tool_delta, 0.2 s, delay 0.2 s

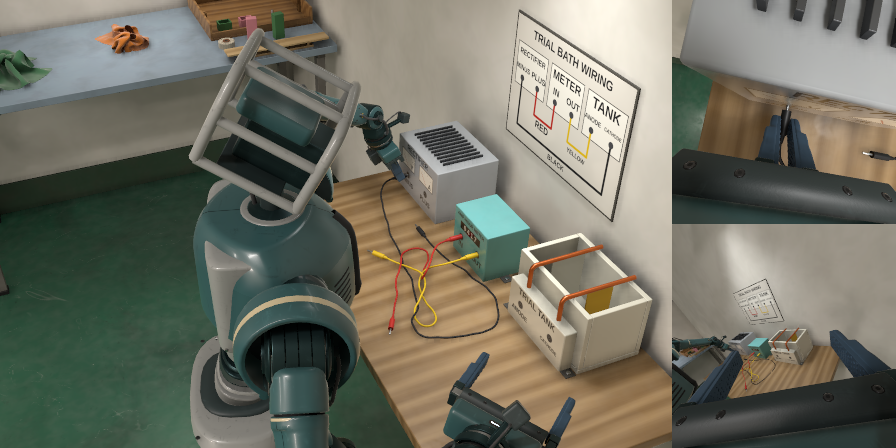R 224 812 755, 52 7 85, 83 16 -53, 110. L 136 1185 1847, 38 91 15, 36 1 -93, 10. Base. Camera 1250, -1 59 81, 100 2 0

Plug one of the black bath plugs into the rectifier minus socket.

R500500500 L513501506500501500490 B500500500
